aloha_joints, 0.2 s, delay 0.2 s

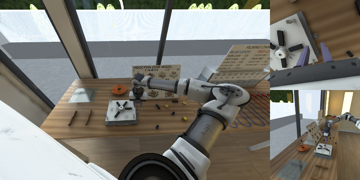R joints 31 104 -98 118 -81 77 63, 620 196 96, 0 0 -100, 37 -93 0, 33. Torso joints 672. Base. Camera 245 36 629, 66 32 -68, 44 -90 0
[0.542, 1.820, -1.705, 2.066, -1.406, 1.342, 1.105, 0.30, 0.672, 0.000, 0.000, 0.000]

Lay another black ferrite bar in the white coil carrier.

[0.676, 1.783, -1.717, 1.932, -1.415, 1.369, 0.591, 0.30, 0.672, 0.000, 0.000, 0.000]
